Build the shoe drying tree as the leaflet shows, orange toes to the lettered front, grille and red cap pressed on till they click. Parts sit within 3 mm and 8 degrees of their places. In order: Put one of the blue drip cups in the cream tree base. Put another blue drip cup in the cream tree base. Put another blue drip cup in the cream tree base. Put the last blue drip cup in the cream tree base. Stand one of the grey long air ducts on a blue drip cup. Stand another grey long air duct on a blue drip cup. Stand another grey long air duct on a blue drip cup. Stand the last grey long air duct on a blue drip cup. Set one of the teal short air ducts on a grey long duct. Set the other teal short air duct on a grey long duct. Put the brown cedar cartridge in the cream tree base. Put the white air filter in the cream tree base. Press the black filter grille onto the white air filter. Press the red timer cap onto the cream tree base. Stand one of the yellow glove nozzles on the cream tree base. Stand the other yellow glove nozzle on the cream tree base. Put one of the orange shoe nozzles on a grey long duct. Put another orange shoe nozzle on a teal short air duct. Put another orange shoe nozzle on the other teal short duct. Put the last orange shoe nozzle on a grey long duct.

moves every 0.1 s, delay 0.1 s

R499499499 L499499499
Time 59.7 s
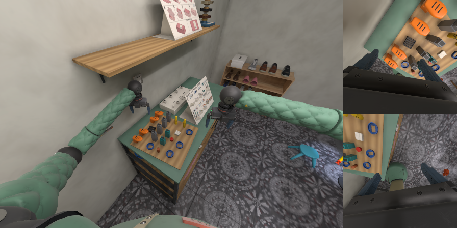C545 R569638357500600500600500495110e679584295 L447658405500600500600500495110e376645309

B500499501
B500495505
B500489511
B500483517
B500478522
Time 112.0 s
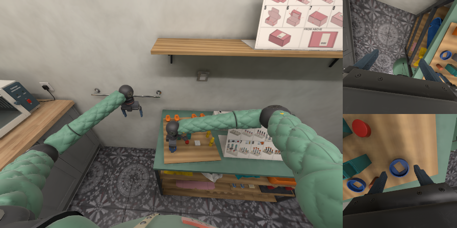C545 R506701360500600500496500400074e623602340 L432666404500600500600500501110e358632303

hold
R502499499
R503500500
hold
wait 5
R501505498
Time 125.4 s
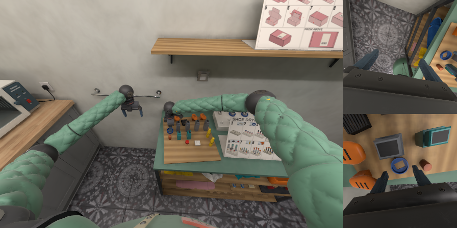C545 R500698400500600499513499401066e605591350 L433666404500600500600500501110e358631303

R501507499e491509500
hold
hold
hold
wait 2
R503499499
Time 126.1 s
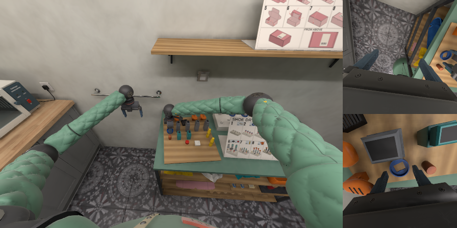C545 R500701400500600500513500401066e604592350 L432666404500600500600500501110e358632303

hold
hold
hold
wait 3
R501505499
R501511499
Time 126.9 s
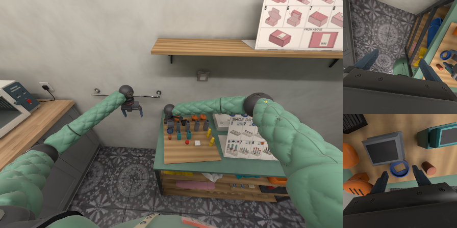C545 R501701401500600500513500401066e604593350 L432666404500600500600500501110e358632303

R501513498
R501509499
R500504499
R500500499
hold
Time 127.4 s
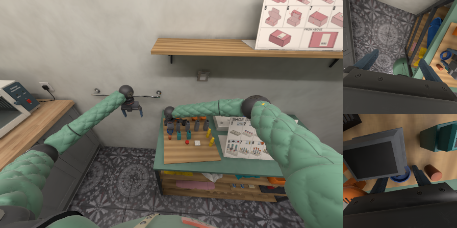C545 R501707400500600500513500401066e603595349 L432666404500600500600500501110e358632303

R501498499500500500487
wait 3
R501498499500500500496
hold
hold
R501490499
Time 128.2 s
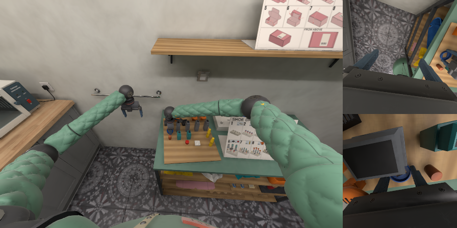C545 R501706400500600500513500401056e603595349 L432666404500600500600500501110e358632303

R501478499
R502462500
R503451500
R506445500
R510445501
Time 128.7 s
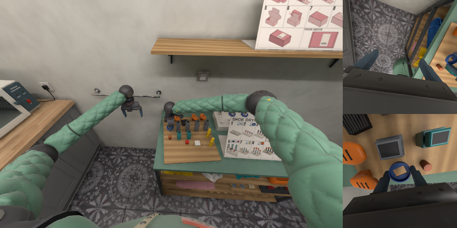C545 R501690401500600500513500401056e609585350 L432666404500600500600500501110e358632303

R518448506
R526456509e518476497
R538467513500502500500
R546479516500503500500
R551489518500504500500
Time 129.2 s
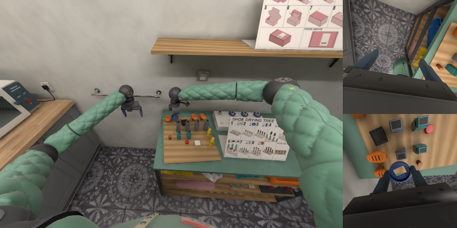C545 R515667406500600500511500401056e623571347 L432665404500600500600500501110e358631303

R551496518500505500500
R552500518500506500500
R552502517500506500500
R551504517500506500500e516503490
R551505517500506500500
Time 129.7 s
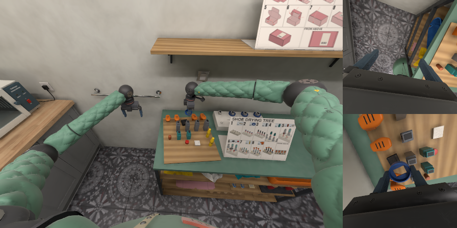C545 R542666417500600499502499400056e637571339 L432665404500600500600500501110e357631303

R553505518500506499500
R554506517500506499500
R552507517500506500500
R552508517501506500500
R552507517501506500500
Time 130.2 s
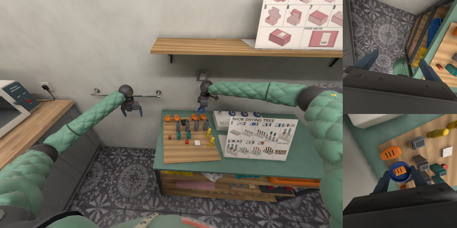C545 R569670427500600499490499400056e646573333 L432665404500600500600500501110e357631303

R552507516500506500500e501507498
R551508516500506500500
R550509516501506499500
R551512515501506499500
R549512514500506500500
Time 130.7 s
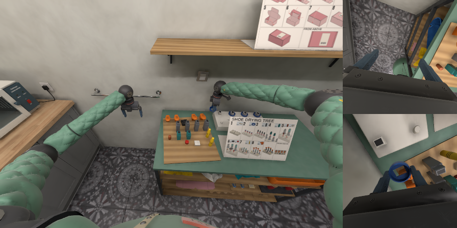C545 R596676437500600499479499402056e650576329 L432666404500600500600500501110e357632303

R539514511500505500500
R529515507500504500500
R517513504501502499500
R508509501
R501504499
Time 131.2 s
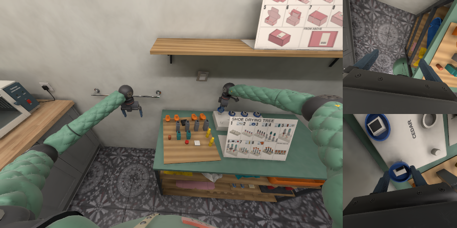C545 R612684442500600499473499404056e649581329 L432666404500600500600500501110e357631303

hold
hold
hold
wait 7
R499500499
R499502499
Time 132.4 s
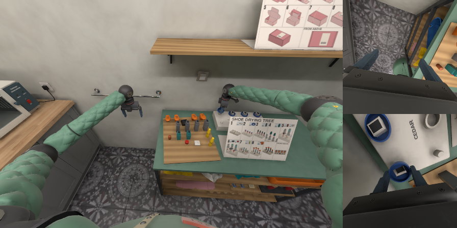C545 R612685442500600500473500404056e649581329 L432666404500600500600500501110e357631303

R500503499
R500503499500499501500
R500504498
R500504498500500500500
R500504499
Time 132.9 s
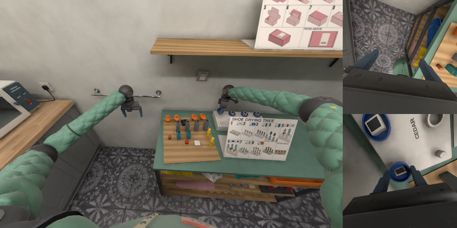C545 R612688442499600499473499404056e648583329 L432666404500600500600500501110e357631303

R500504499
R500504499
R500504499
R499504498
R500504498
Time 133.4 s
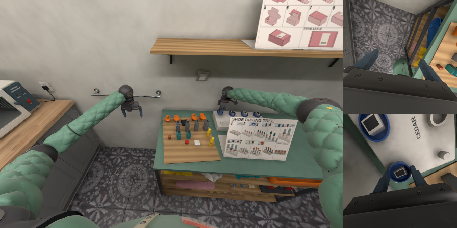C545 R612691442500600499473499404056e647585329 L432666404500600500600500501110e357631303

R500504499
R500504499
R499504499
hold
R500498498
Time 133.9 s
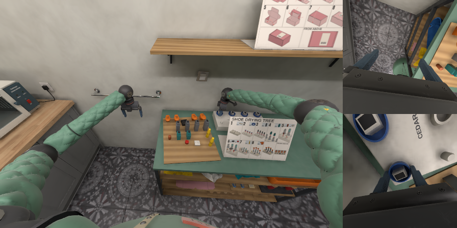C545 R612693442500600499473499404056e646586330 L432666404500600500600500501110e357631303

hold
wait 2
R500498499
hold
R500498499500500500518
hold
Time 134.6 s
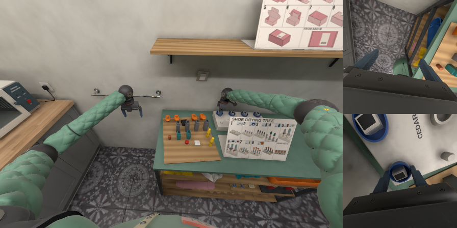C545 R612693442500600499473499404056e646586330 L432666404500600500600500501110e357631303

hold
hold
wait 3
R499492497
R496483495
R486473488
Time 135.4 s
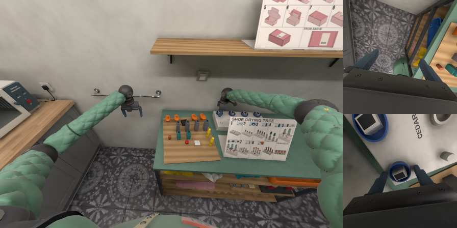C545 R612692441500600499473499404074e648584329 L432666404500600500600500501110e357631303

R475467479
R468467471500496500500
R465471468500490500479
R463478465500487500500
R460483463500484500500
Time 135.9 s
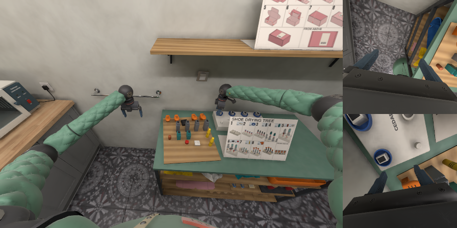C545 R597677429500600500482500402074e656575324 L432665404500600500600500501110e357631303

R460489462499484500500
R462492463499485500500e498497502
R466497466500489501500e496499504
R474504473500494501500
R483508481
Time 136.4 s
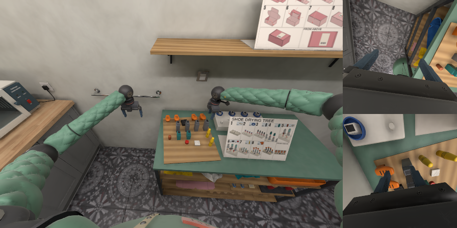C545 R578673410500600501507500400053e659573322 L432666404500600500600500501110e357632303

R492509491
R498507497
hold
hold
hold
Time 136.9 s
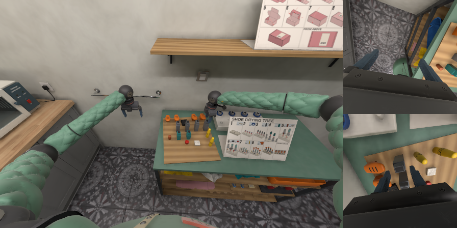C545 R574677407500600500507500400053e658574322 L432666404500600500600500501110e357632303

hold
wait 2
R501508499
R501518499
R500526498
R500530498
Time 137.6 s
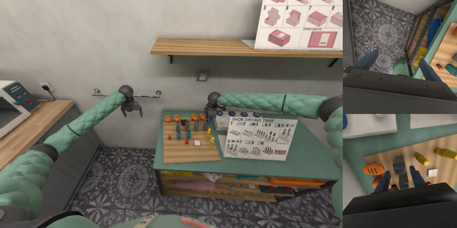C545 R575682407500600500507500400053e657578323 L432666404500600500600500501110e357632303

R500525499
R500516499
R501506499
R501501498
hold
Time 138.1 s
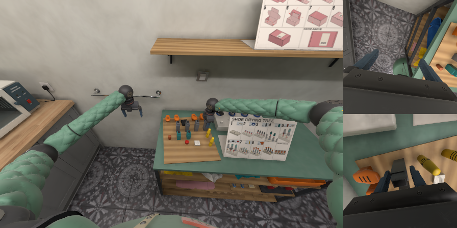C545 R575692407500600500507500400053e655582324 L432666404500600500600500501110e357631303

hold
R500498499500500500475
hold
hold
R501499499
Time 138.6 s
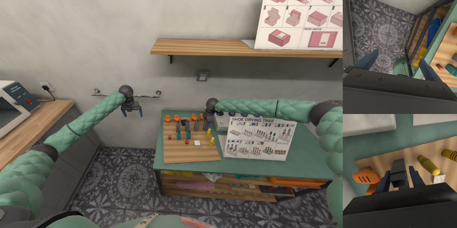C545 R574692407500600500507500400037e655582324 L432666404500600500600500501110e357632303

hold
hold
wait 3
R500484499
R502470499e500487503
R512465502
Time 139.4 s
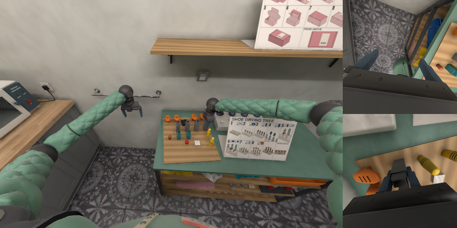C545 R575688407500600500507500400036e656579323 L432666404500600500600500501110e357631303

R523469504500501500500
R534472507
R543475510500502500500
R547477512
R548480512500501500500
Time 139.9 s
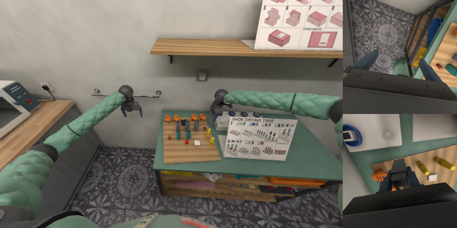C545 R591673411500600500505500400036e665572316 L432666404500600500600500501110e357632303

R548484511500502499500e506494494
R548486511e504496496
R550488513500502500500e503499497
R551492513e501501499
R550495512500502500500
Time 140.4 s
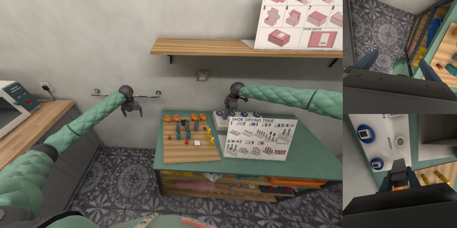C545 R617666419499600500502500400036e671568310 L432665404500600500600500501110e357632303

R550496512
R550498512501502499500
R550498512
R550498511500501500500
R550498511500502500500
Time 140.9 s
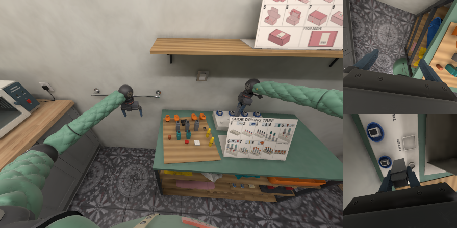C545 R644665426499600500500500400036e672570307 L432665404500600500600500501110e357631303

R550498511e488506514
R551498512501501499500
R550498512500502499500
R549500510500502499500
R549500510
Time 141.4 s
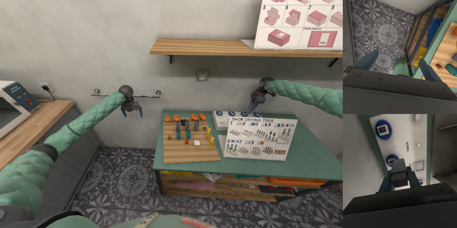C545 R671666433499600499496499400036e668573311 L431665404500600500600500501110e357632303

R546501510
R538503508
R529505505
R518505502
R506505499
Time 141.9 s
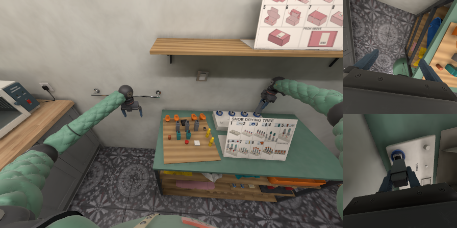C545 R693669438499600500496500400036e660578319 L431665404500600500600500501110e356631303

R501502498
hold
hold
hold
hold
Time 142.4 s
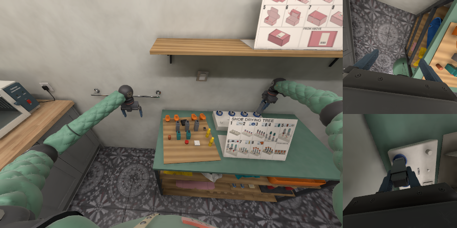C545 R694670438500600500496500400036e659579320 L431665404500600500600500501110e356631303

hold
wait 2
R498498497
R498500498499500500500
R498502498
R497502498
